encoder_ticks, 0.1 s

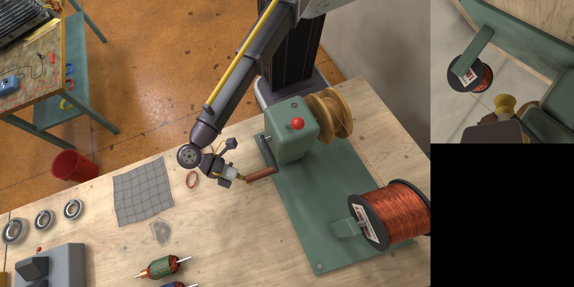R joints 52 83 170 198 62 -100 23, 670 -530 133, 55 71 -44, -68 7 -73, 40. Torso joints 715. Camera 841 -546 793, -44 -6 -89, 29 93 -21
2644,2997,170,198,2753,908,2308,40,715

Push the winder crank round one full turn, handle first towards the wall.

2639,3025,171,199,2760,900,2308,40,715
